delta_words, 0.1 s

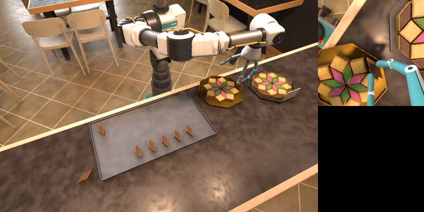R 396 668 720, -4 100 -3, 53 0 -85, 105, tips 0 -138 177, 18 10 201, -16 9 201. Base. Camera 721, -3 77 64, 100 4 0

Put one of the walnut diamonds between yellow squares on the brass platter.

R left 3 down 14 near 3 ccw 1 close 3t500501500i497500499m503499500 B500500500
